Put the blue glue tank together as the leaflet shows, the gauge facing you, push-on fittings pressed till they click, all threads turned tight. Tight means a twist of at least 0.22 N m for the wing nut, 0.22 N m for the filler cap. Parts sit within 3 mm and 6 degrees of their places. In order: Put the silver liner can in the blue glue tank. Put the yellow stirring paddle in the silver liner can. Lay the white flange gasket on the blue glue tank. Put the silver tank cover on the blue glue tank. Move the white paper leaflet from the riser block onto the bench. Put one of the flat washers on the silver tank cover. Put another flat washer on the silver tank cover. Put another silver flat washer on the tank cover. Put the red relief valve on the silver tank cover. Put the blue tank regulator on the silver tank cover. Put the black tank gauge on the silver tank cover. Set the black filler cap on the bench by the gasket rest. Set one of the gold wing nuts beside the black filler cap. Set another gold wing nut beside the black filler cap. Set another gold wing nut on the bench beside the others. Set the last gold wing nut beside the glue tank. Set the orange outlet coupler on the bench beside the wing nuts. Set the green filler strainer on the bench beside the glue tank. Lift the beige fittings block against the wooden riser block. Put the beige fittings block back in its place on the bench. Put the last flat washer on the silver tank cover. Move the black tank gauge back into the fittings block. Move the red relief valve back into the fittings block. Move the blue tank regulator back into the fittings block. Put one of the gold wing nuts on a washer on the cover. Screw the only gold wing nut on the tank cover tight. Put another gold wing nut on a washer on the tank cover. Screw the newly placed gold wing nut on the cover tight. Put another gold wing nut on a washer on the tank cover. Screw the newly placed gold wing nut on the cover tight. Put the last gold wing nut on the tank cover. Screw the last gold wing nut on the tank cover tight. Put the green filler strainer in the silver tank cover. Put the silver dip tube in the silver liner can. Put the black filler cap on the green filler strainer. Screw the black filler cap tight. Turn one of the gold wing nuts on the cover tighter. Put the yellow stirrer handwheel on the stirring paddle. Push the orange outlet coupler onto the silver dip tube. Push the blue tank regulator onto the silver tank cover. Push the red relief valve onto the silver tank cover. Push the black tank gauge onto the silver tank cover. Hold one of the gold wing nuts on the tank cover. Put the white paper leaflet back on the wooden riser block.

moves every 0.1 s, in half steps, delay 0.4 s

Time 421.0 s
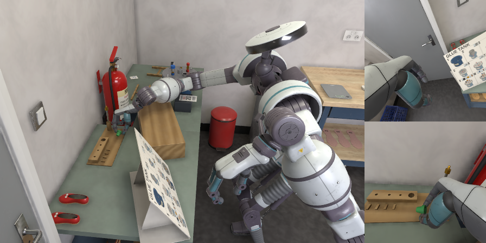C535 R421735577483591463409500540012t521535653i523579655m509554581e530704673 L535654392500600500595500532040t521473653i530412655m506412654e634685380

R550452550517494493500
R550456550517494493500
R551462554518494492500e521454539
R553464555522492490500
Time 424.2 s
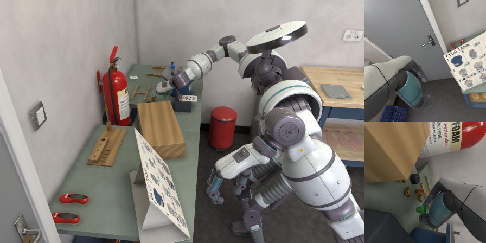C535 R478732680505571570400501506013t521535653i523579655m509556579e584661716 L536654392500600500595500532040t521473653i530412655m506412654e634685380

hold
hold
hold
R500500500
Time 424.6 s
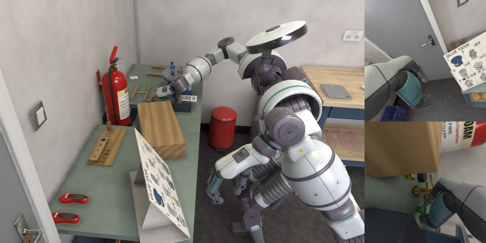C535 R478741682504570571400501505013t521535653i523579655m509556579e582664715 L535654392500600500595500532040t521473653i530412655m506412654e634685380

R500504500
R500508500
R500510500
R500510500501500502500
R500510500
R500500500500500500500
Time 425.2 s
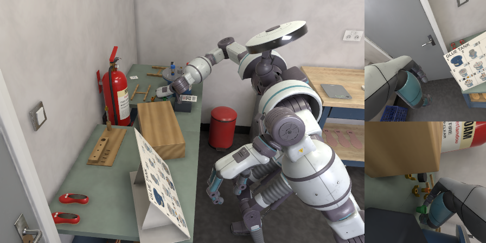C535 R478741682504570571400501505013t521535653i523579655m509556579e582664715 L536654392500600500595500532040t521473653i530412655m506412654e634685380

hold
hold
hold
hold
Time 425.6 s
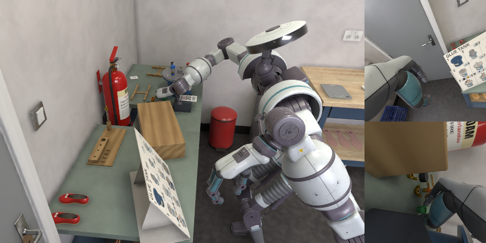C535 R477743682504570572400500505013t521535653i523579655m509556579e582664715 L536654392500600500595500532040t521473653i530412655m506412654e634685380

hold
Rt501507499
Rt500503499i500497499
Rt500499500i500501500
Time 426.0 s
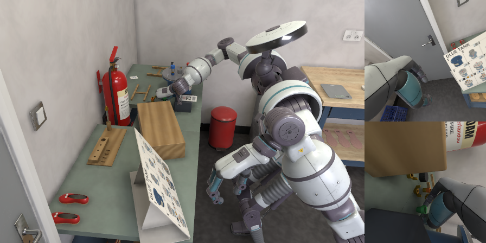C535 R477742682504570572400500505013t521535653i523579655m509556579e582664715 L536654392500600500595500532040t521473653i530412655m506412654e634685380

hold
Ri500501500
Rt500499500i500501500
Rt500498500i499502500
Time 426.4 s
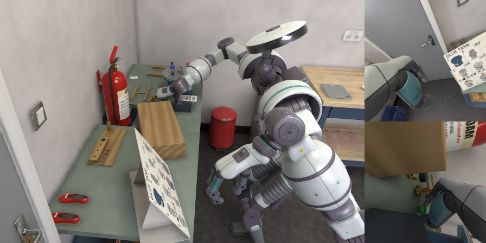C535 R477742682504570572400500505013t521534653i523579655m509556579e582664715 L536654392500600500595500532040t521473653i530412655m506412654e634685380

Rt500494500i499507500m500499502
Rt501491500i499510500m500499507
hold
Rt500496500m500500507
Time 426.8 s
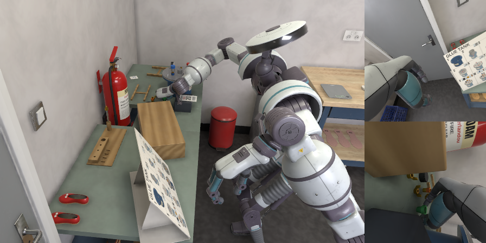C535 R478742682504570572400500505016t521533653i523581655m509556579e582664715 L536654392500600500595500532040t521473653i530412655m506412654e634685380

Rt500499500m500500507
Rm500500506
R499486494m500500505
R499468487
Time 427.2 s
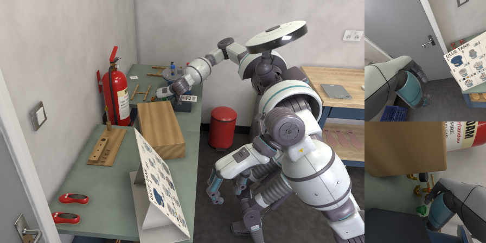C535 R478742682504570572400500505028t521524653i522591655m509555585e582664715 L536654392500600500595500532040t521473653i530412655m506412654e634685380

R499456482
R499456482
R499468487
hold
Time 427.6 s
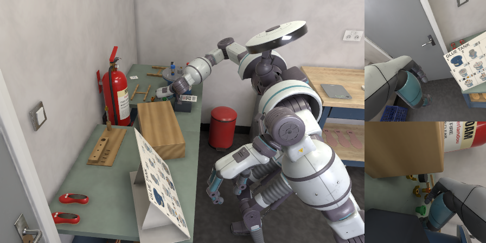C535 R477742682504570572400500505029t521524653i522592655m509555591e582664715 L536654392500600500595500532040t521473653i530412655m506412654e634685380

R500498500
hold
hold
R500490500
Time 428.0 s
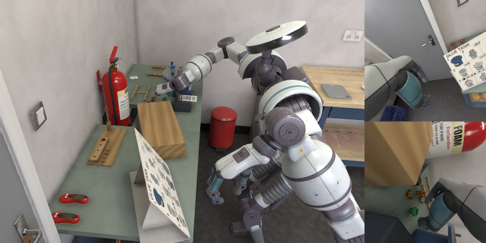C535 R477733678504570571400500505029t521524653i522592655m509555593e582663715 L536654392500600500595500532040t521473653i530412655m506412654e634685380

R500474500
R500464500
R500464500
R500474500
hold
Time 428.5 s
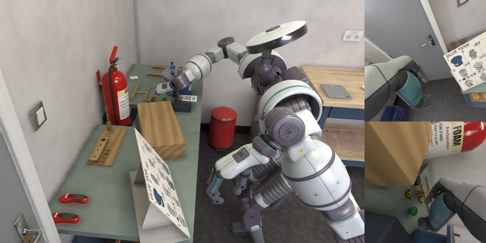C535 R477732678504570572400500505029t521524653i522592655m509555593e582663715 L536654392500600500595500532040t521473653i530412655m506412654e634685380

hold
hold
hold
hold
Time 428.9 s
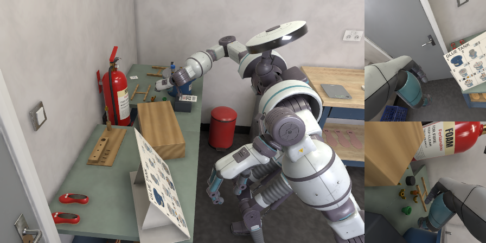C535 R477726678504570571400500505029t521524653i522592655m509555593e583661716 L536654392500600500595500532040t521473653i530412655m506412654e634685380

Rt500498501i500503501m500500503
Rt500489502i501514502m499501517
Rt500475502i501526501m497522546
Rt500468499i504527499m496559557
Rt500473496i507524496m498571542
Rt500485497m500547517
Rm501525501
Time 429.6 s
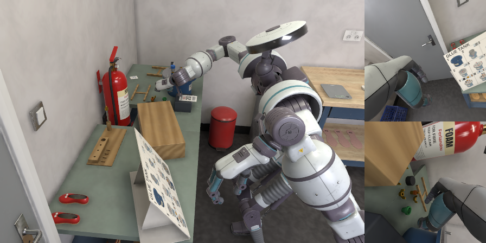C535 R477726678504570572400500505034t521521654i522596656m509554597e583661716 L536654392500600500595500532040t521473653i530412655m506412654e634685380

Rm500510500
hold
Rm500504500
hold
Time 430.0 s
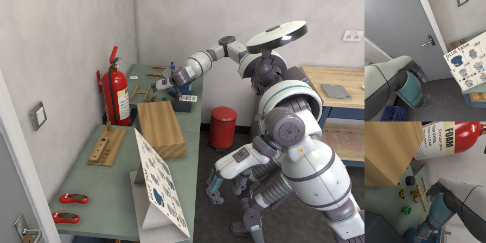C535 R477726678504570572400500505115t521488652i528627654m505620655e583661716 L536654392500600500595500532040t521473653i530412655m506412654e634685380

hold
hold
R495474496t500505501i500497501m500499499
R490450485498500501500t500509502i500491502m500496500
R474440462494500501500t500511501i500488501m500492500
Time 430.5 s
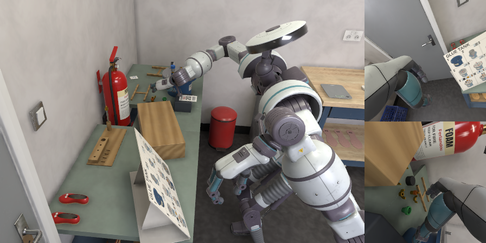C535 R477726678504570572400500505119t521486652i529630653m506630655e583661716 L536654392500600500595500532040t521473653i530412655m506412654e634685380

R460448435491500500500t500511500i500487500m500490500
R448462414491500500500t500511500i501489500m500489500e416546471
R447474404490500499500t500510500i501490500m500489500e405548464
R448482398488500500500t500510500i500490500m500489500e399548453
R452486396485502502500t500505500i500495500m500489500e404546450
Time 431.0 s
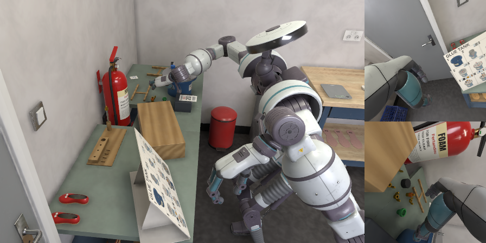C535 R475718675503571570400500505109t521494653i529621655m506627655e581661715 L536654392500600500595500532040t521473653i530412655m506412654e634685380

R454490395483502502500t500504500i500495500m500489500
R455492397482500501500t500503500i500496500m500495500
R455494397480500502500m500495500
R455498397479502503500t500504500e428534444
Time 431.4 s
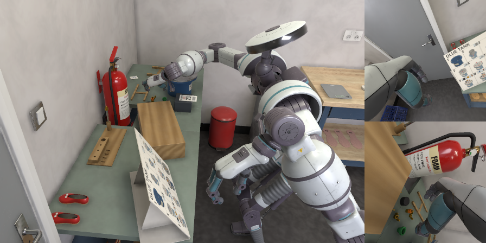C535 R465712656504576565400501505083t521507653i530608655m506613654e562671708 L535654392500600500595500532040t521473653i530412655m506412654e634685380

R453500398476502502500t500501500i500498500m500499500e431528442
R451500399476500502500t500505500i500496500m500498500e436526442
R451500399474500503500t500501500i500499500m500499500
R449502400474500503500t500501500i500501500m500499500
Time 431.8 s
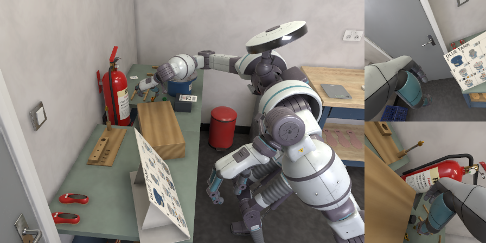C535 R456710637504583556400500506072t521511653i530602654m506604655e545679697 L536654392500600500595500532040t521473653i530412655m506412654e634685380

R447504404474500503500
R445506405474500503500m500501500e451524436
R442508407477502504500e453522435
R437508407479502503500e455522431
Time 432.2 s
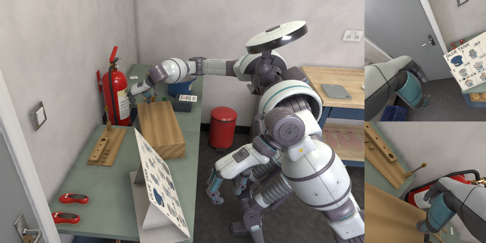C535 R447711615503591541400500507065t521515653i530599654m506601655e531685684 L536654392500600500595500532040t521473653i530412655m506412654e634685380

R434510409481500503500e456520428
R429510413481500503500e459516429
R423516419484500504500e460512428
R419518424484500504500
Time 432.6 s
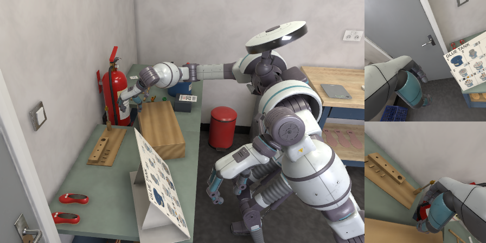C535 R434712592502597523400501508066t521515653i530601654m506601655e520691670 L536654392500600500595500532040t521473653i530412655m506412654e634685380

R416526430487500505500
R414536440489500504500
R423548456490500503500
R440556474
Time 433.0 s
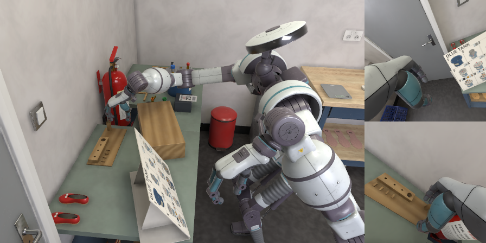C535 R420714573502599510400501508066t521515653i530601654m506602655e511694655 L536654392500600500595500532040t521473653i530412655m506412654e634685380

R466558489496500505500
R488552500e509520500
R500534504499500503500e508512507
Re503502505
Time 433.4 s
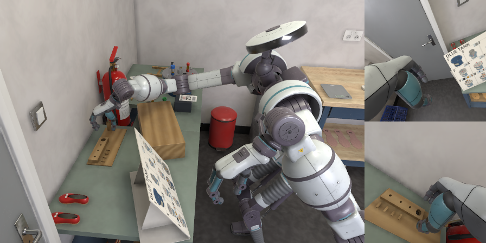C535 R405720561501600503400501508066t521515653i530601654m506602655e504696640 L536654392500600500595500532040t521473653i530412655m506412654e634685380

hold
hold
R498518501
R497534504500502500500
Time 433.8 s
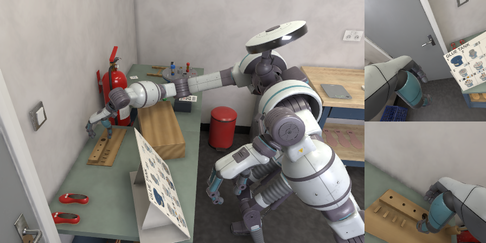C535 R399731558500600500400500508066t521515653i530601654m506602655e505700637 L535654392500600500595500532040t521473653i530412655m506412654e634685380

R497544504
R499538503
R500532500
R500522500
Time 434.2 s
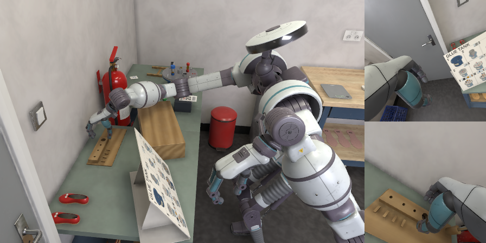C535 R399732558500600500400500508066t521515653i530601654m506602655e505700637 L536654392500600500595500532040t521473653i530412655m506412654e634685380

R500518500
R501518502
R500512500
hold
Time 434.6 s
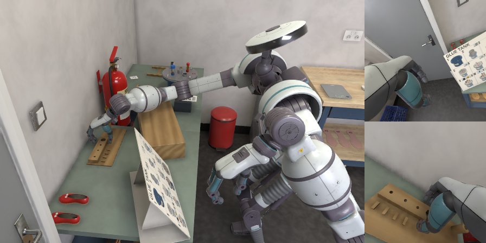C535 R398740559500600500400500509066t521515653i530601654m506602655e507704637 L536654392500600500595500532040t521473653i530412655m506412654e634685380

hold
Rt500502500i500498500m500498500
Rt500505500i500495500m500495500
hold
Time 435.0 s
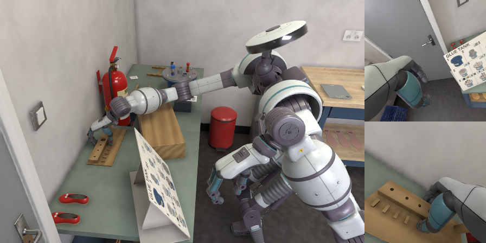C535 R398743559500600500400500509066t521515653i530601654m506602655e508705637 L536654392500600500595500532040t521473653i530412655m506412654e634685380

Rt500505500i500495500m500495500
Rt500504500i500495500m500495500
Rt500504500i500495500m500495500
Rt500504500i500495500m500495500
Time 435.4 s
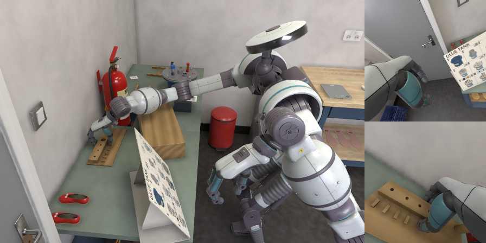C535 R398743559500600500400500509063t521516653i530599654m506600655e508705636 L536654392500600500595500532040t521473653i530412655m506412654e634685380

Rt500504500i500495500m500495500
Rt500504500i500501500m500499500
Rt500504500i500501500m500501500
Rt500507499i500495499m500497499
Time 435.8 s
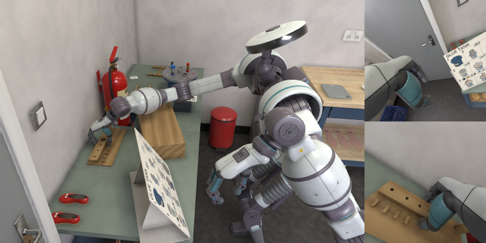C535 R398743559500600500400500509051t522522653i530593654m506593655e508705636 L536654392500600500595500532040t521473653i530412655m506412654e634685380

Rt501521495i500484497m500491497
Rt503535490i500475494m500485496
Rt504538487i499474492m500485495
Rt504539487i499473493m501484496
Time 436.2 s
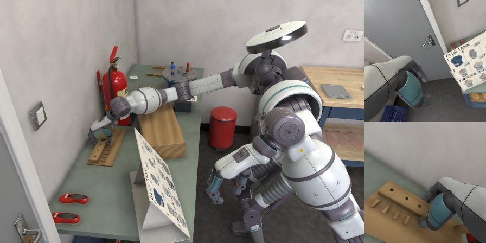C535 R398743559500600500400500509047t522525654i530592655m506592655e508705636 L536654392500600500595500532040t521473653i530412655m506412654e634685380

hold
Rt504539487
Ri500473492
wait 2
R500490500
R500482500
R500472500
R502474499e494484506
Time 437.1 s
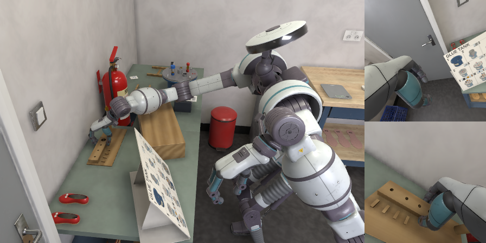C535 R398743559500600500400500509042t522527653i530589655m506589655e508705637 L536654392500600500595500532040t521473653i530412655m506412654e634685380

R502478499
hold
hold
hold
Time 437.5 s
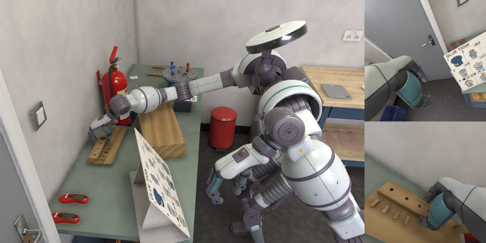C535 R398740559500600500400500509042t522527653i530589655m506589655e507704637 L535654392500600500595500532040t521473653i530412655m506412654e634685380

R500470500
R500444500
R500422500
R503424501
R500420500e484462500
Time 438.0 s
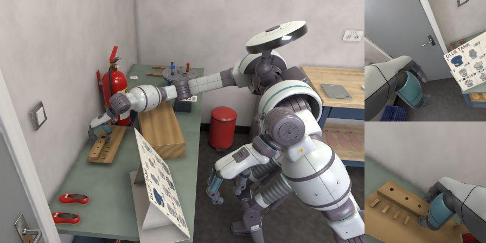C535 R398738559500600500400500509042t522527653i530589655m506589655e507703637 L535654392500600500595500532040t521473653i530412655m506412654e634685380

R500420500e484462500
R500428500e484464500
R500438500
R500462500
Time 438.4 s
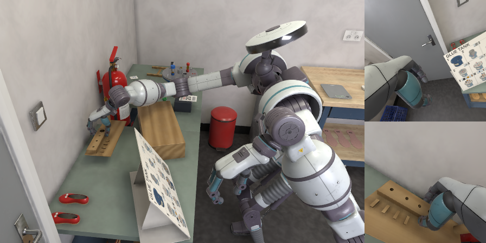C535 R399726559500600500400500509042t522527653i530589655m506589655e504698637 L536654392500600500595500532040t521473653i530412655m506412654e634685380

R502484499
hold
hold
hold
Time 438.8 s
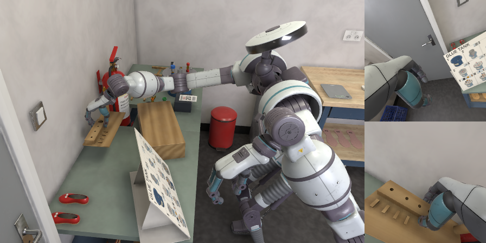C535 R399713559500600500400500509042t522527653i530589655m506589655e501691637 L536654392500600500595500532040t521473653i530412655m506412654e634685380

R500496500 B494498500
B484496500
B472493500
B461490500
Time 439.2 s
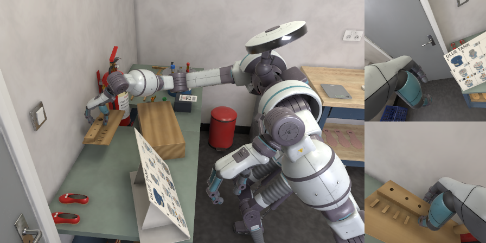C535 R399710559500600500400500509042t522527653i530589655m506589655e501690637 L535654392500600500595500532040t521473653i530412655m506412654e634685380

B451487501
B444485501
B438484501
B434483500
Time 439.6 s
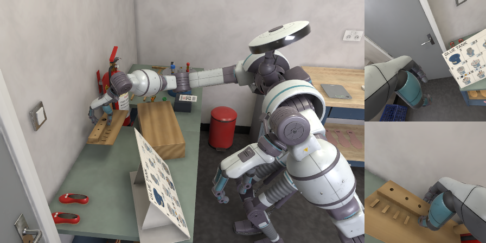C535 R403711560501600500400501509042t522527653i530589655m506589655e506690639 L540655394501600500595499532040t521473653i530412655m506412654e639685382

B432482500
B433482500
B436483501
B441484501
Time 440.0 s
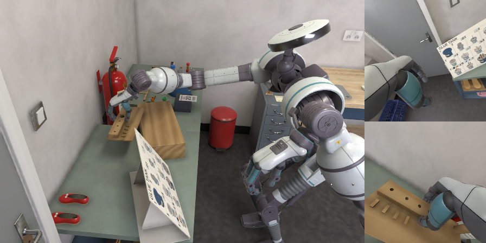C535 R429710568500600500400500509042t522527653i530589655m506589655e528690646 L566654402500600500595500532040t521473653i530412655m506412654e661685389

B448486500
B457489500
B467492500
B478494500
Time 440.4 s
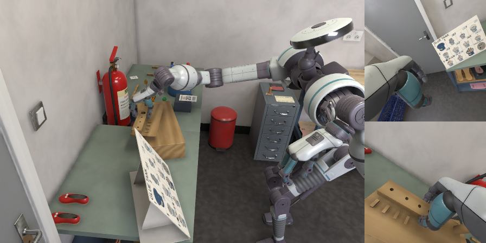C535 R456709577500600500400500509042t522527653i530589655m506589655e555690655 L593654411500600500595500532040t521473653i530412655m506412654e688685398

B489497500
hold
hold
hold
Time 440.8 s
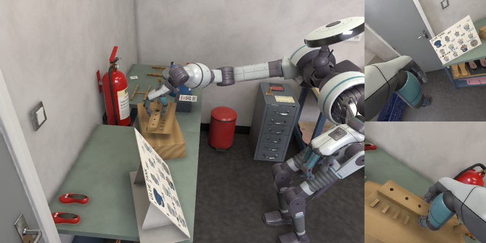C535 R471709582499600500400499509042t522527653i530589655m506589655e573690661 L609654416499600500595501532040t521473653i530412655m506412654e707685404

hold
hold
hold
hold
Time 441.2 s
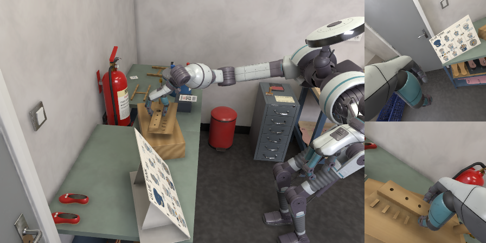C535 R473710583500600500400500509042t522527653i530589655m506589655e575690662 L610655417500600500595500532040t521473653i530412655m506412654e709685405

hold
R515498506500496509500
R531498511500492516500
R543498515499488523500
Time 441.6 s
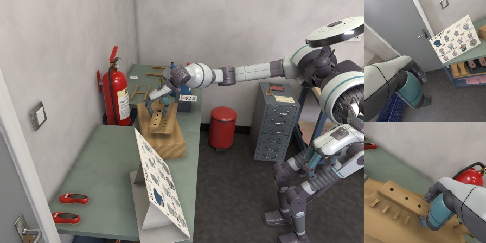C535 R473709583500600500400500509042t522527653i530589655m506589655e575690661 L611654417500600500595500532040t521473653i530412655m506412654e709685405

R543498515499488523500
R543500515499488523500
R542500514499488523500
R542500514499488523500e545520562
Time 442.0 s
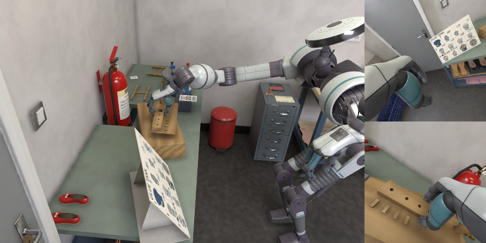C535 R477710584492600500400492505042t522527653i530589655m506589655e578693666 L611654417500600500595500532040t521473653i530412655m506412654e709685405

R543500515499488523500e547516561
R543502515499488523500e550516557
R543502515499488523500e551518556
R543504515499488523500e552518554
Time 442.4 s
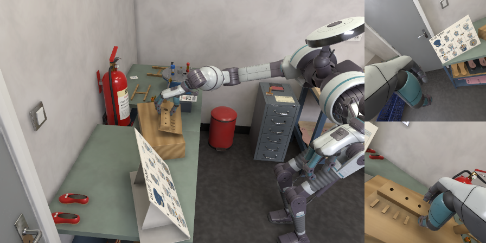C535 R484710587477597498403477498042t522527653i530589655m506589655e587699678 L611654417500600500595500532040t521473653i530412655m506412654e709685405

R540504515499488523500t505540486e553518551
R539504513497490524500e554518545
R536506512497492524500
R533510510497496527500
